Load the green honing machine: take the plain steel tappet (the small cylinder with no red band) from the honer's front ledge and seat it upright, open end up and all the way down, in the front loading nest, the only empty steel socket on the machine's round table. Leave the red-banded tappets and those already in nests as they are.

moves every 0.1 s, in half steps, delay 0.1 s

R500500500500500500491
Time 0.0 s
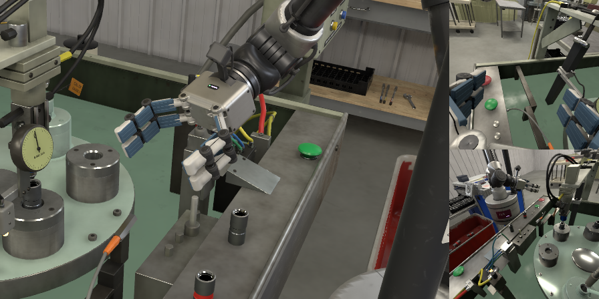C527 R489599435440541431427508568120e561513434

R503512512503506495500
R505528530506516489483
R510550555508530480500
R519566576510540471486
R530576590513548466500
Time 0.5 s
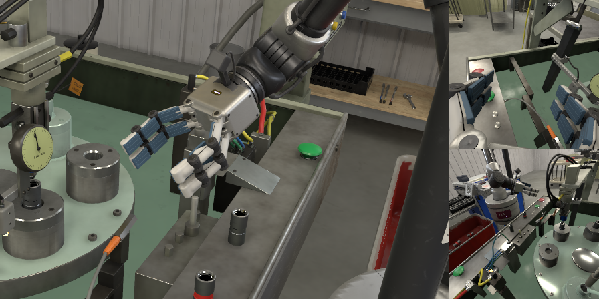C527 R491608445435551444441513580099e563513435

R537574594513548466485
R547570592513550466500
R555566592513550466486
R563560589513548468500
R570558587514548470485
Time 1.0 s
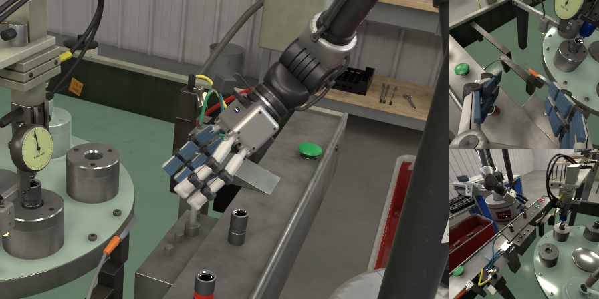C527 R503624467436573477482515597075e567513437

R578554583514550470500
R583550580512550471500
R583540570510546473500
R581534562511542475500
R568526548510534479500
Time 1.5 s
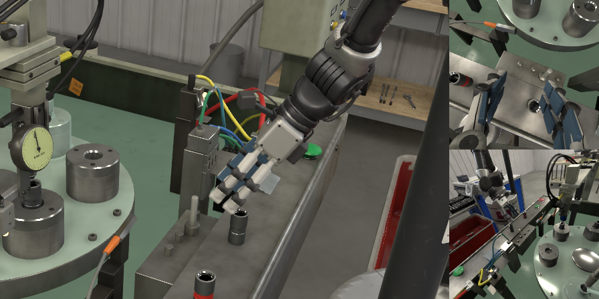C527 R522636485451587507523505597066e571512437

R551518534507524484500
R531510520504514491500
R514504509503506495500
hold
hold
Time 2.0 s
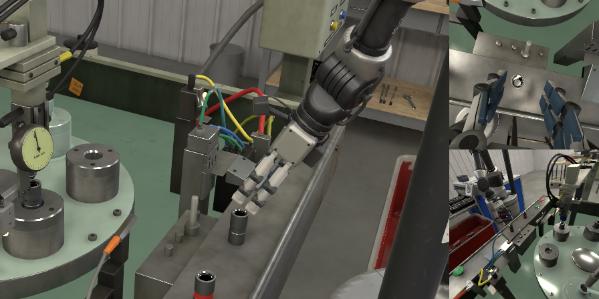C527 R530638490458590515535500594066e572512437

R496500499
R480498500
R463500500
R459522499
R469546499500500500494
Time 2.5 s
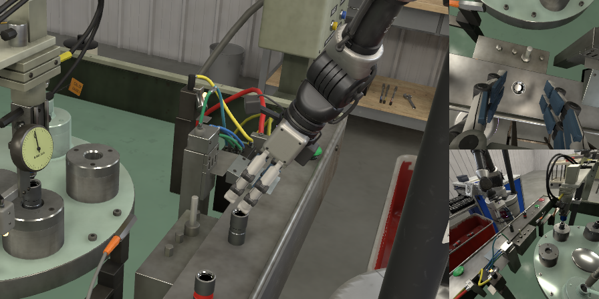C527 R524639490458590515534500594066e569513438

R485558499
R496552501500500500485
R500540500
R500528500
R500514500
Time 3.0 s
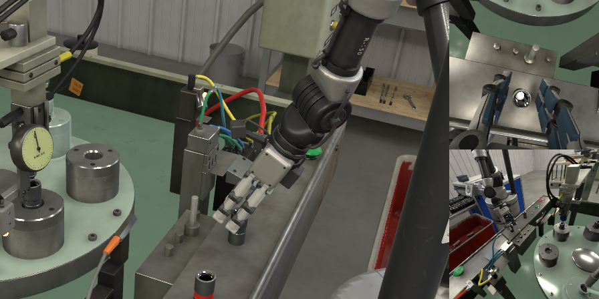C527 R522650490459590515534500594050e564519447

hold
hold
R500500500500500500460
R500500500500500500460
R500500500500500500460
R500500498500500500460
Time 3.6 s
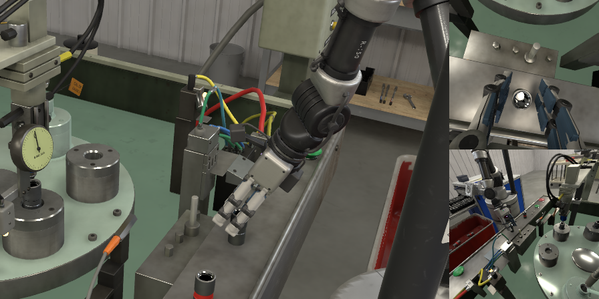C527 R522651490459590515534500594042e564519448

R500500500500500500462
hold
R500498500
R500480500
R497458503500502500500
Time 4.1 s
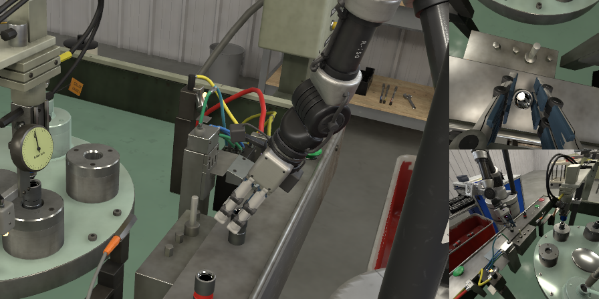C527 R522651490459590515534500594030e564519447

R484426510
R467408518
R446408534500502500500
R426426547
R410450557500502502500
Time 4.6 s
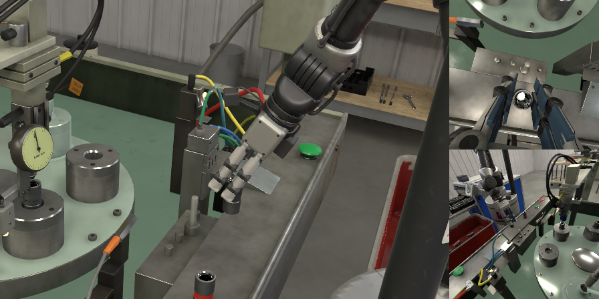C527 R517634493459590516535500594030e567513437

R401466561500502502500
R399480561500504502500
R399488561
R399496561
R397502562500502502500
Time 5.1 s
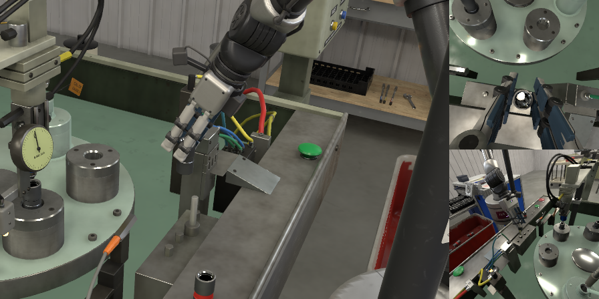C527 R494627507459590516537500593030e557519443

R397506562
R401510561502504502500
R410512555
R421512548
R436508537
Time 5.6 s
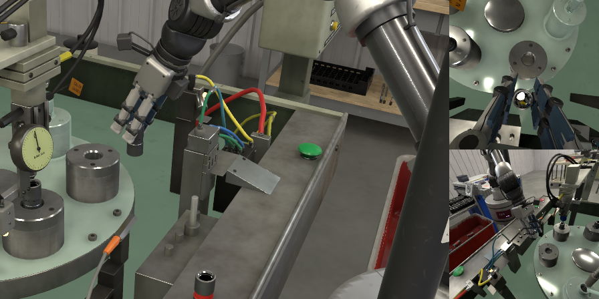C527 R468629523460590517539500592030e540537456

R457508526
R478504513
R493500506
hold
hold
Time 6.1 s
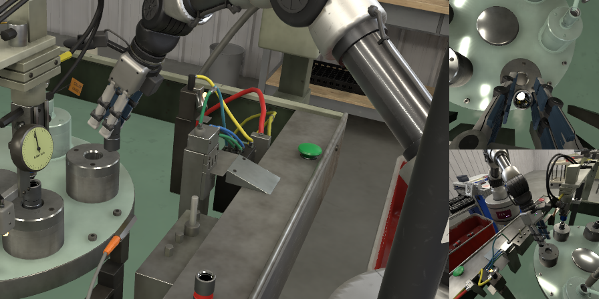C527 R460630528459590518539500592030e537543459

R485502505
R467506509
R456512512
R456516514
R470516511
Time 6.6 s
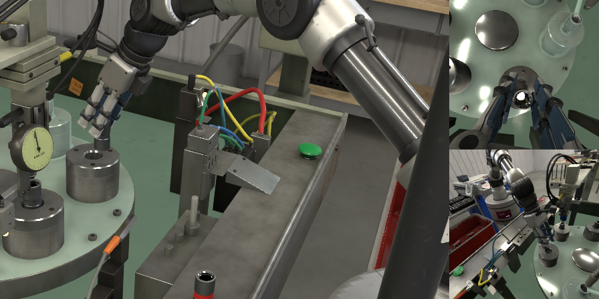C527 R454632530460590517539500592030e533548460

R483518506
R494518501
R498518500
R500520500
R500524500
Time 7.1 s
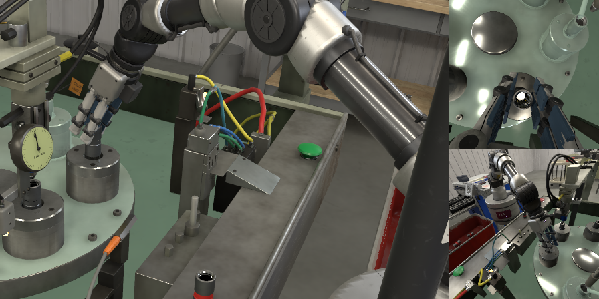C527 R451637531459590518539500592030e530554462

R502524500
R500522500
R500518500
R500514500
hold
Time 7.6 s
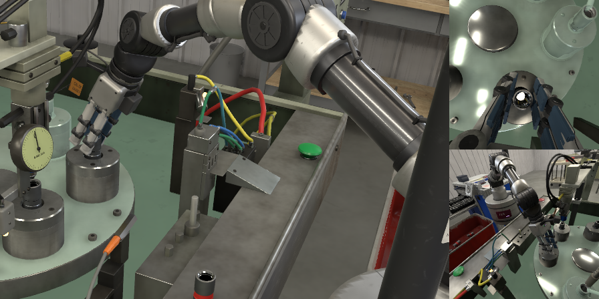C527 R451642531459590518539500592030e529557463

hold
R500504500498500500520
hold
hold
hold
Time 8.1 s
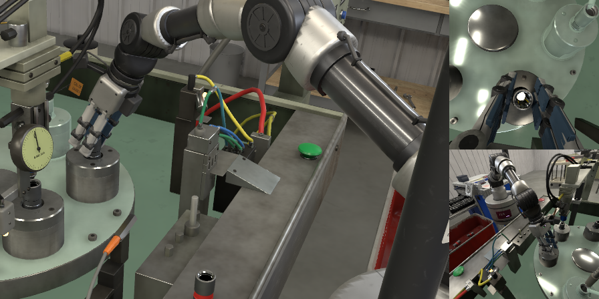C527 R451643531459590517539500592041e529557463

hold
hold
R500498500500502500510
R502486500
R502466498500500500513
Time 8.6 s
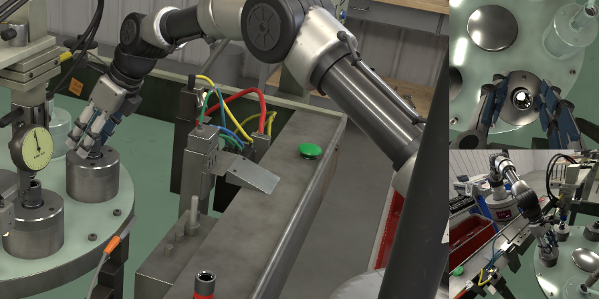C527 R451642531459590517540500592057e529557463

R507438496
R513416495500500498500
R526406490
R539410483499500496500
R556424475
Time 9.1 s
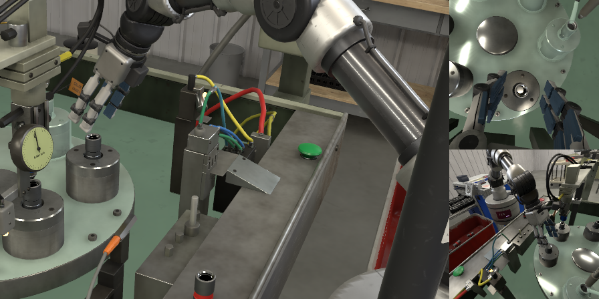C527 R455623529460590517540500592066e535545459

R566438473
R566454473
R556470475500500498500
R533486484
hold
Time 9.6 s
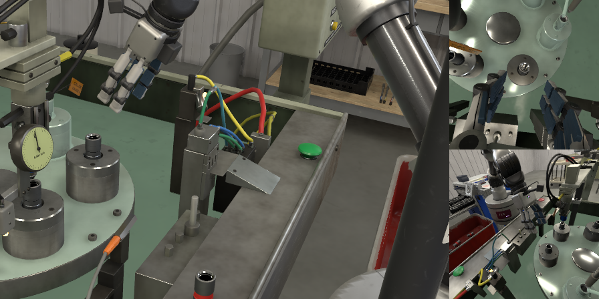C527 R469613523461590517540500592066e544530451

hold
hold
hold
R500500500
hold
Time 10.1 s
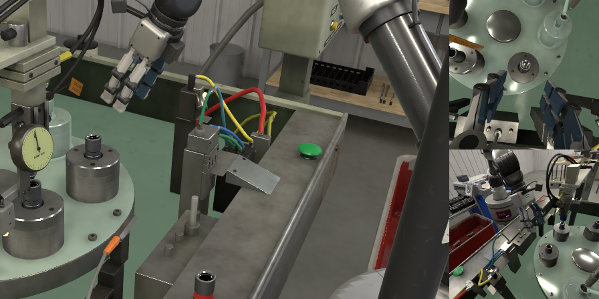C527 R469613523461591517540500592066e544530451

hold
hold
hold
hold
hold
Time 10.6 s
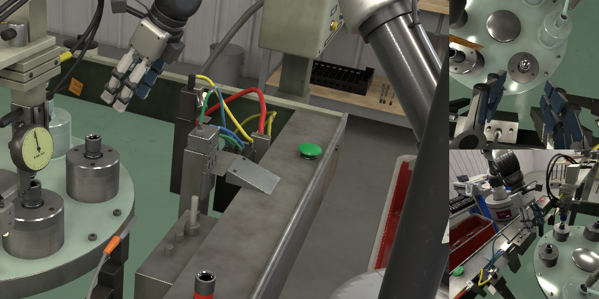C527 R469613523461591517540500592066e544530452

done
